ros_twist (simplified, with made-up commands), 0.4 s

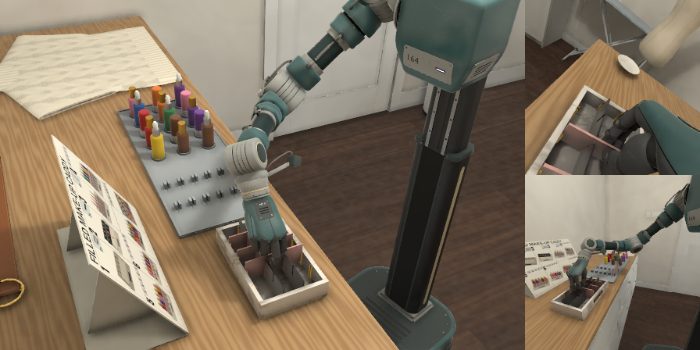R 569 33 64, -3 6 -100, 33 94 4, 0, tips 15 39 124, 23 52 126, 6 54 125, -10 43 56, -22 42 51. Base. Camera 1141 661 913, -52 -61 -60, -77 64 2

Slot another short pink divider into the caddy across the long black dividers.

twist: {linear: {x: -0.001, y: 0.000, z: -0.019}, angular: {x: 0.00, y: 0.00, z: 0.00}}
gripper: {position: 0.000}
thumb: {thumb_x: 0.000, thumb_y: 0.000, thumb_z: 0.000}
index: {index_x: 0.000, index_y: 0.000, index_z: 0.000}
middle: {middle_x: 0.000, middle_y: 0.000, middle_z: 0.000}
ring: {ring_x: 0.000, ring_y: 0.000, ring_z: 0.000}
little: {little_x: 0.000, little_y: 0.000, little_z: 0.000}
cmd_vel: {linear: {x: 0.000, y: 0.000}, angular: {z: 0.000}}
